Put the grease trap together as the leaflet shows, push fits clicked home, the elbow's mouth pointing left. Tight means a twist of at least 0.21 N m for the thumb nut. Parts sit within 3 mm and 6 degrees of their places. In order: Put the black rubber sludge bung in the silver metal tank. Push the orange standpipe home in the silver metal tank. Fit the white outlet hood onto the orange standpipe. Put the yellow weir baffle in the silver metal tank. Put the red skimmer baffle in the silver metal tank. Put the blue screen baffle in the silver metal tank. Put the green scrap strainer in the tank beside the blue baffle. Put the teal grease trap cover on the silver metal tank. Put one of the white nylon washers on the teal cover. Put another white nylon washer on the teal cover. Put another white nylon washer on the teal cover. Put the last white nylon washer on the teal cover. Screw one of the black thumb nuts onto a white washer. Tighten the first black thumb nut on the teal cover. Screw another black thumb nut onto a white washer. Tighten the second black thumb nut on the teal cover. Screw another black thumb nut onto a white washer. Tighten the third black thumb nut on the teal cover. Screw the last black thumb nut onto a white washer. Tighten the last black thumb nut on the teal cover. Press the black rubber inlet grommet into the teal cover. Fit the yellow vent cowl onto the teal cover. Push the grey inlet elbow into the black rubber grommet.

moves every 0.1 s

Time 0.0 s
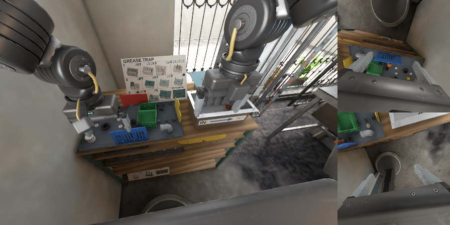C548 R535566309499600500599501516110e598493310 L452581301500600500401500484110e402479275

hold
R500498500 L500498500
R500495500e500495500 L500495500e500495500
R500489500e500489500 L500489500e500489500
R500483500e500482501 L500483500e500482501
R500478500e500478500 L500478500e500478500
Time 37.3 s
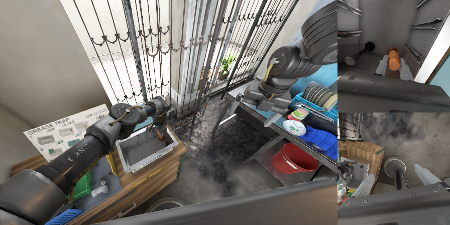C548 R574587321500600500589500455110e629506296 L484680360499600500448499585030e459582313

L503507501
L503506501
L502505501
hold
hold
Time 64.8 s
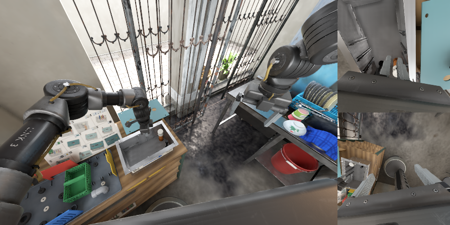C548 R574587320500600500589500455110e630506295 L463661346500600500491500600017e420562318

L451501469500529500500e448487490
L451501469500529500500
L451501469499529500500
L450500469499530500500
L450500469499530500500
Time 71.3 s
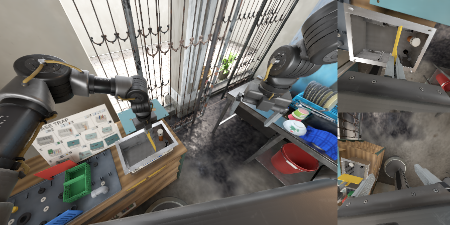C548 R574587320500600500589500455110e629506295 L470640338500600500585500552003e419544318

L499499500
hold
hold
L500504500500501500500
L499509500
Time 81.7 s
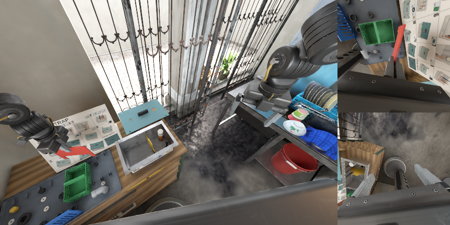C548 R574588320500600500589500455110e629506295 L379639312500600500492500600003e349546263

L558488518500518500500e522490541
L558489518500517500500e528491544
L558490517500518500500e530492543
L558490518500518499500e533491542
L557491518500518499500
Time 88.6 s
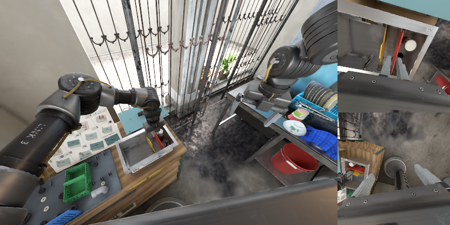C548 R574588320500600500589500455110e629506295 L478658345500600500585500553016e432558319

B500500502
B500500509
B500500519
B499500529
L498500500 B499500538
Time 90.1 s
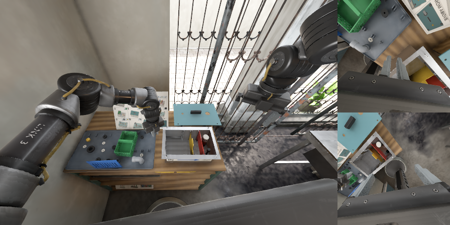C548 R574588320500600500589500455110e631505291 L478658345500600500585500553016e435558321

B499500584
R500500500 B499500583
B499500579
R500500500 B498500574
B499500567
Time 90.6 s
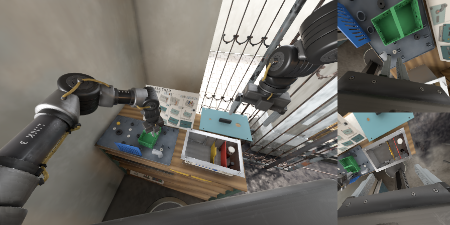C548 R574588320500600500589500455110e631505292 L478658345500600500585500553016e434558321

B499500562
L501499499 B499500553
B499500544
R502500499 B499500536
B499500527
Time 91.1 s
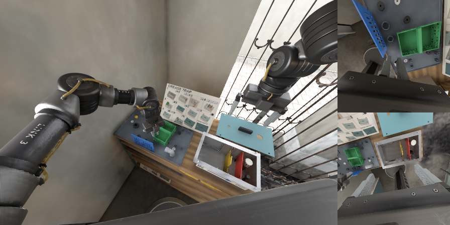C548 R574588320500600500589500455110e630506294 L478658345500600500585500553016e433558320

L501499500 B500500516
L502499500
R501500499
hold
hold
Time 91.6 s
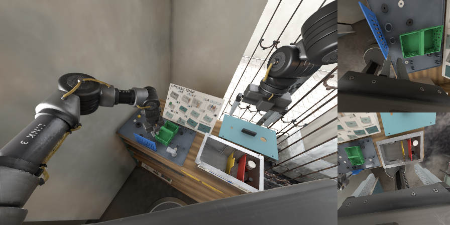C548 R574588320500600500589500455110e629506295 L478658345500600500585500553016e432558319

L500500499
hold
hold
hold
hold
L495501500500496500500
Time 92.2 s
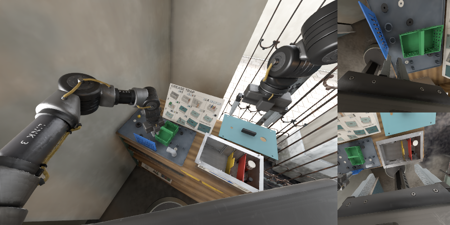C548 R574588320500600500589500455110e629506295 L478658345500600500585500553016e432558319

L489503500500491500500
L480506500500483500500
L473509499500478500500
L470510499500475500500
L470509500500476500500
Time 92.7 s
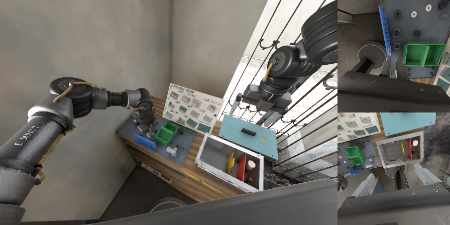C548 R574588320500600500589500455110e629506295 L469661345500600500568500574016e423562318

L474508500500478500500
L479506500500482500500
L485505499500487500500
L490503499500491500500
L494502500
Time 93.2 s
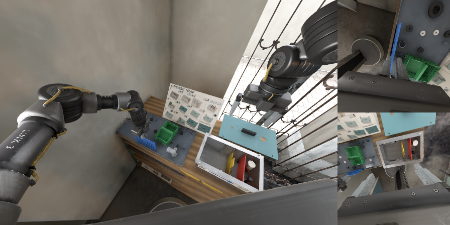C548 R574588320500600500589500455110e629506295 L460664345500600500545500589016e414565317

hold
hold
hold
L500507500
L499514500
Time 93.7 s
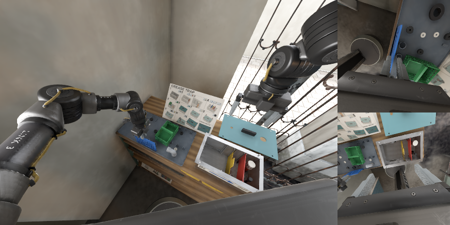C548 R574588320500600500589500455110e629506295 L459666345500600500544500590016e414566317

L499521499
L499522500
L499520500
L499515500501501500500
L500509500
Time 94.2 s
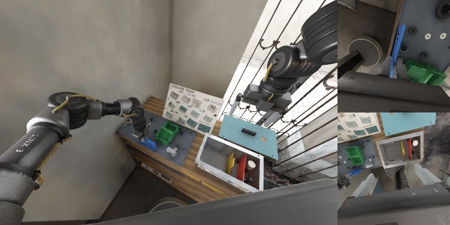C548 R574588320500600500589500455110e629506295 L459675345500600500544500590016e416572316

hold
hold
L499500500500500500484
hold
hold
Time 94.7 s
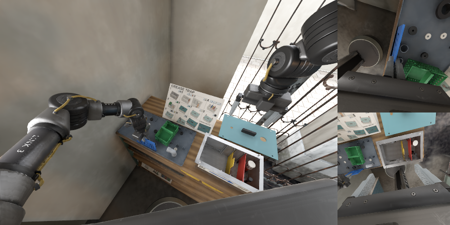C548 R574588320500600500589500455110e629506295 L458675345500600500544500590003e416573316

hold
hold
hold
L500490499
L500480499e497483503
L500464499
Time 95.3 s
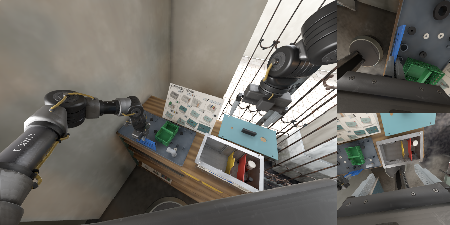C548 R574588320500600500589500455110e629506295 L458671344500600501544499590003e415571316

L501453498
L501444497
L501441495
L500442494e492454499
L500446493e497450498
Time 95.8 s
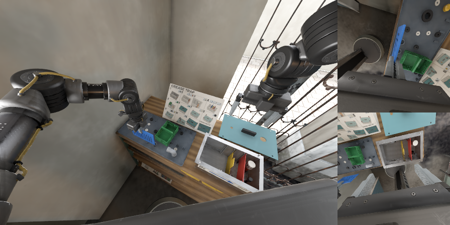C548 R574588320500600500589500455110e629506295 L459644343500600501544499590003e410553316

L500453493
L501461493
L500472494e497477496
L500480496e500481497
Le500488498
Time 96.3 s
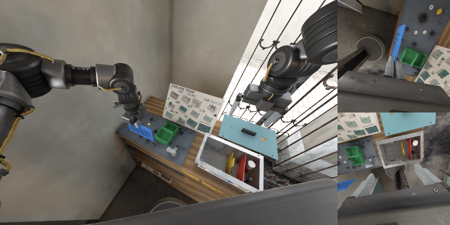C548 R574588320500600500589500455110e629506295 L459629340500600500544500590003e409537315

L501496500
hold
L500499500
hold
B500500498
B500500492
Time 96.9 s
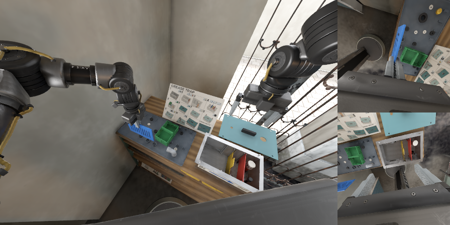C548 R574588320500600500589500455110e629506295 L459629340500600500544500590003e409536314

B501500482
B501500471
L502500500 B501500461
R503500499 L503500500 B501500452
B502500444
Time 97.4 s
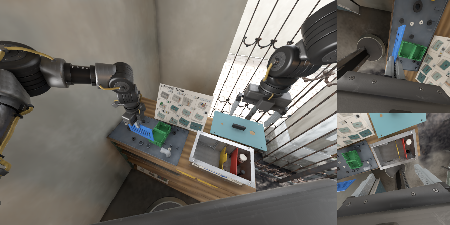C548 R574588320500600500589500455110e629506295 L459629340500600500544500590003e409536314

L501499500 B503500436
B503500431
B502500425
L501500500 B502500421
R501500498 B503500417
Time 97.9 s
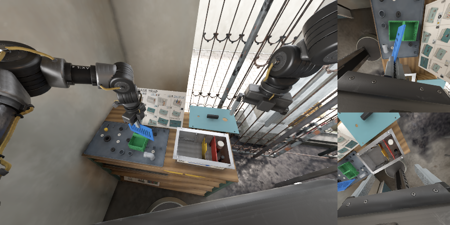C548 R575587320500600500589500455110e630506294 L459629340500600500544500590003e409536314

B503500415
R501500499 B503500414
B503500413
L500499499 B503500416
B503500417
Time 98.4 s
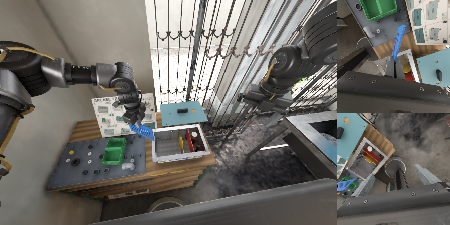C548 R575588320500600500589500455110e630506294 L459629340500600500544500590003e409536314

B503500421
B502500426
B502500432
B502500439
L498500499 B502500447
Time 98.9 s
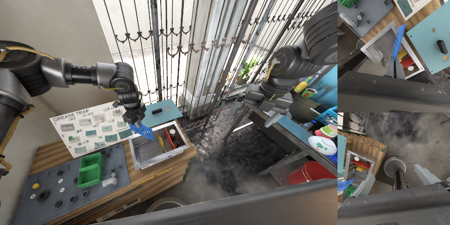C548 R575588320500600500589500455110e629506294 L459629340500600500544500590003e409536315

R498500500 B502500455
B501500466
R498500501 B501500475
B501500485
R498499500 L498499499
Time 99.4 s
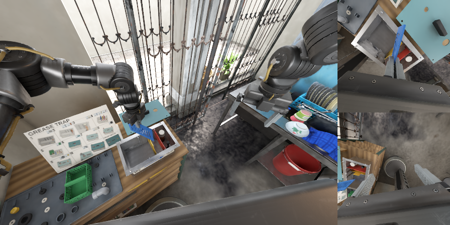C548 R574588320500600500589500455110e629506295 L459629340500600500544500590003e409536315

hold
hold
hold
hold
hold
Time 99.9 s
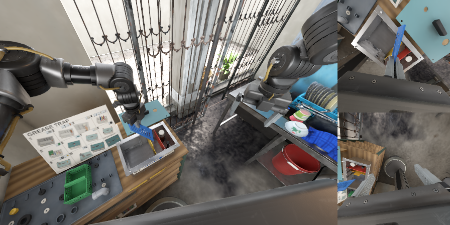C548 R574588320500600500589500455110e630506295 L459629340500600500544500590003e409536314

R500501500 L500501500
R500506500e500507500 L500506500e500506500
R499514500e500514500 L499514500e500514500
R500520500e500521499 L500520500e500520500
R500518500e500519499 L500518500e500519500
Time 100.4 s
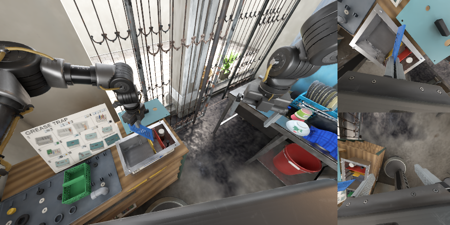C548 R574588320500600500589500455110e629506295 L459629340500600500544500590003e409536315

R500511500 L500511500
hold
hold
hold
hold
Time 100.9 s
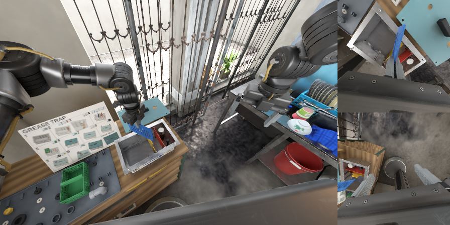C548 R574588320500600500589500455110e629506295 L459629340500600500544500590003e409536315

hold
L501499497500505500500
L501499493500511500500
L501498487500518500500
R500500499 L501497483500524500500
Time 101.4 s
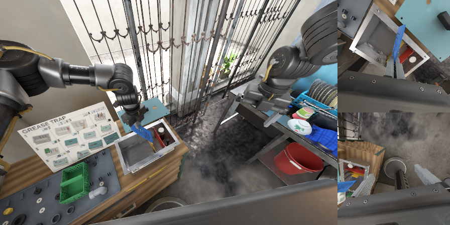C548 R574588320500600500589500455110e629506295 L459629337500600500555500583003e408535314

L501496481500527500500
L501498481499528500500
L501504484499523500500
L501510488500518500500
L500514493500510500500
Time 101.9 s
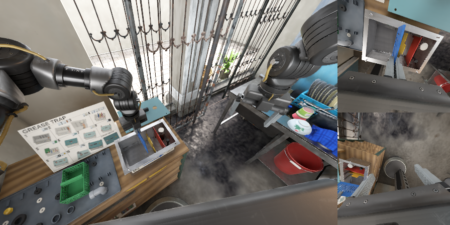C548 R574588320500600500589500455110e629506295 L460629330500600500584500555003e407534314

L500514497
L500509500
hold
L500500500
hold
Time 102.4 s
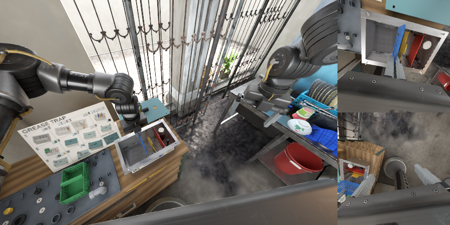C548 R574588320500600500589500455110e629506295 L460633329500600500586500552003e407537314

hold
L499501500
L499503500
L499507500
L500511500e501504501
L500513499
